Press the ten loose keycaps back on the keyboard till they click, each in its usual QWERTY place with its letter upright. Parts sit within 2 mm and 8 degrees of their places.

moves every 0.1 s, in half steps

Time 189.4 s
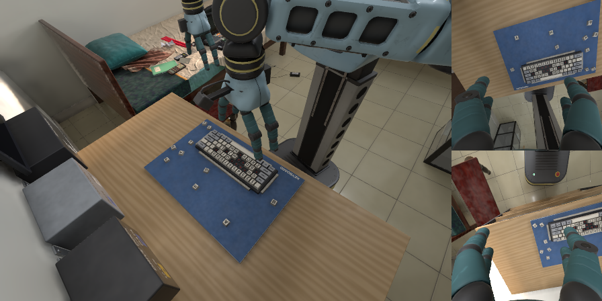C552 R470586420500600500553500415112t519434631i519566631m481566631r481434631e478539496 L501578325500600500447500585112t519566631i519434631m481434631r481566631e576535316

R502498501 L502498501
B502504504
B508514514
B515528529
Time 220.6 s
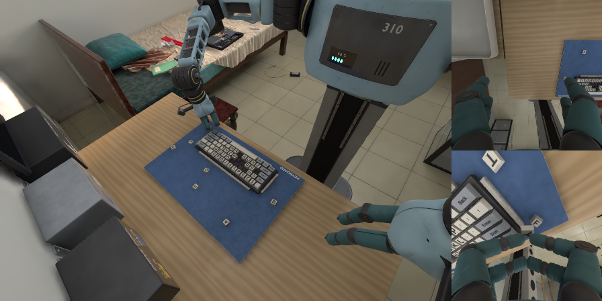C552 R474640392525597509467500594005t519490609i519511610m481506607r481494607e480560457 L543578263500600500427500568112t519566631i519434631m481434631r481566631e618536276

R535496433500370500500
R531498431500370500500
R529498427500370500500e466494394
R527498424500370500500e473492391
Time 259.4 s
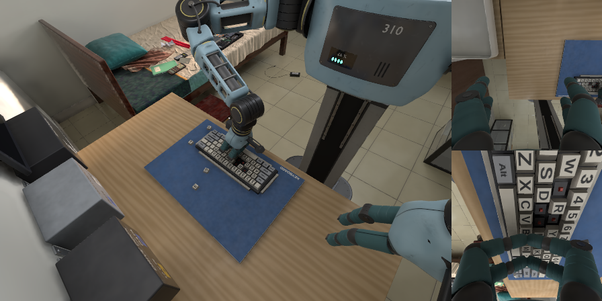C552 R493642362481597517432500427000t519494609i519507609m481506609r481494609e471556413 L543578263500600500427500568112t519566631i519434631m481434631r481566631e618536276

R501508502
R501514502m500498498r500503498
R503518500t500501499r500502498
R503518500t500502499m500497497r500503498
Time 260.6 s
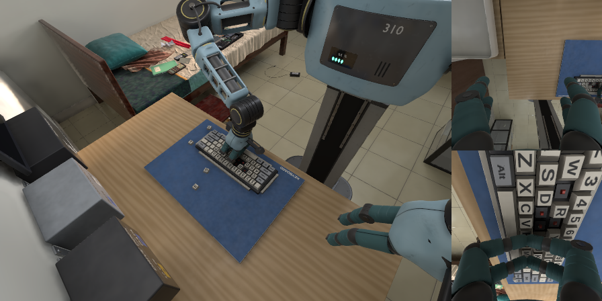C552 R493644362482597516432500427000t519495607i519506607m481506609r481494609e471557414 L543578263500600500427500568112t519566631i519434631m481434631r481566631e617536276

R490472507t500494502i500505502m500504499r500496499
R470468517501498502500t500491501i500508501m500509500r500491500
R444474528501496502500t500492501i500508501
R414486542501492502500e499486567
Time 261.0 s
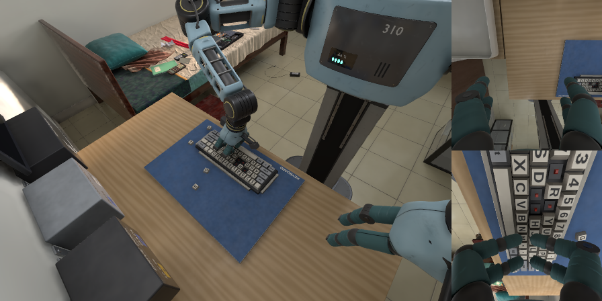C552 R487640364481597517433500426011t519486609i519513609m481513609r481487609e470555418 L544578263500600500427500568112t519566631i519434631m481434631r481566631e618536276

R392494548501492502500t500498500e501490580
R379498555500490500500e506496584
R373500557500490500500e509500575
R373502557501490502500
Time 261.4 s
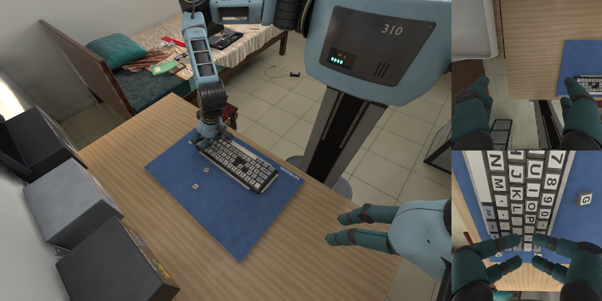C552 R467640373481597516437500422014t519485609i519515609m481515609r481485609e471554432 L543578263500600500427500568112t519566631i519434631m481434631r481566631e618536276

R378506556501492502500
R390514549501492502500
R407520542e504520526
R437522528500496503500
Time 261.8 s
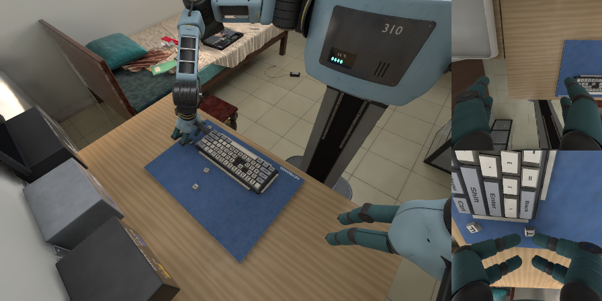C552 R449642381481597515440501420014t519485609i519515609m481515609r481485609e473556440 L543578263500600500427500568112t519566631i519434631m481434631r481566631e618536276

R464520518
R484514509500498503500
R495506504
hold
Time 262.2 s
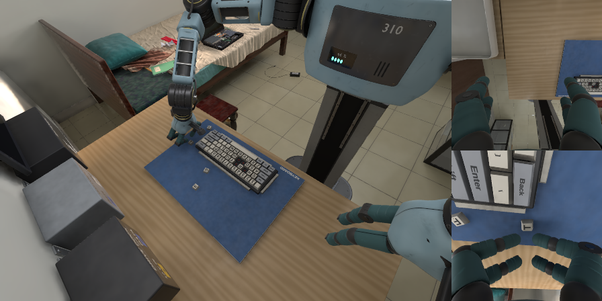C552 R446644382479597515441500419014t519485609i519515609m481515609r481485609e473557441 L543578263500600500427500568112t519566631i519434631m481434631r481566631e618536276

hold
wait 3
R503498498
hold
hold
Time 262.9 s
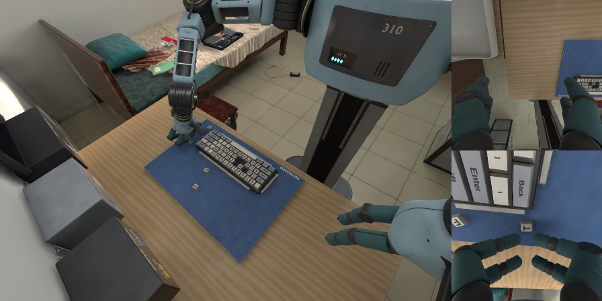C552 R446644382479597515441500419014t519485609i519515609m481515609r481485609e473557441 L543578263500600500427500568112t519566631i519434631m481434631r481566631e618536276

hold
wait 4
R504508502t500501500i500498499m500498499r500502499
R502518503501498502500t500503498i500495497m500495497r500504497
R502522503t500501499i500498499m500498499r500502499
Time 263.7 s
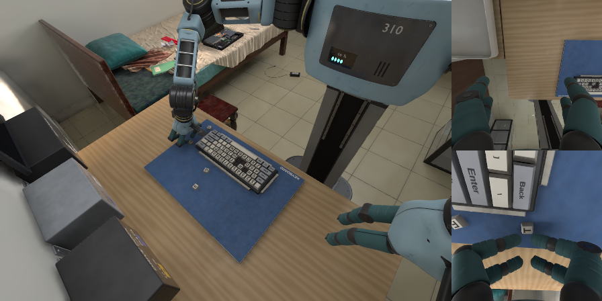C552 R446646382479597515441500419010t519487608i519512608m481512608r481488608e473558441 L543578263500600500427500568112t519566631i519434631m481434631r481566631e618536276

R501518502t500502499i500497498m500497498r500503498
R501510502500500500500t500500501i500501501m500502501r500499501
hold
R503500500r500498502
Rt500504500i500496501m500496501r500504501
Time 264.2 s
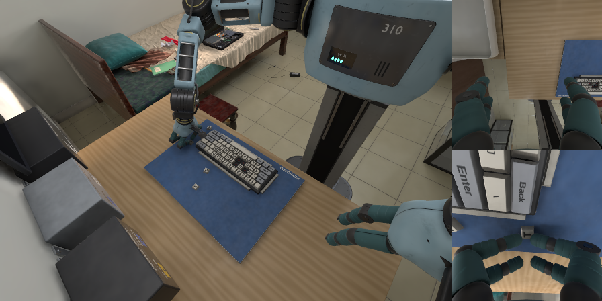C552 R446648382479597515441500419009t519487609i519513608m481513608r481487608e472558440 L543578263500600500427500568112t519566631i519434631m481434631r481566631e618536276

hold
Rt500505500i500495500r500505500
Rt500499500i500501500m500495500r500505500
Ri500500499m500495500r500505500
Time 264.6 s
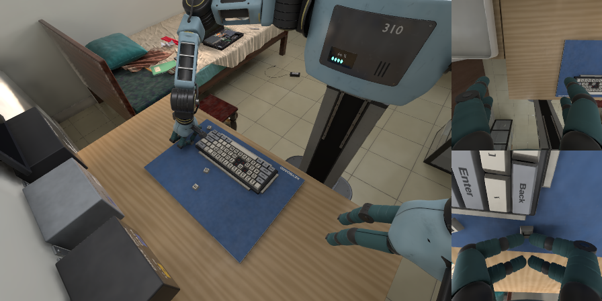C552 R446648382479597515441500419005t519489610i519511610m481508609r481492609e472558440 L543578263500600500427500568112t519566631i519434631m481434631r481566631e618536276

Rt500502499i500498499m500499500r500500499
Rt500504498i500495497m500498497r500502497
hold
Ri500494496m500497497r500503497
Rt500504498i500493496r500503498
Rt500505497i500492495m500497497r500504497
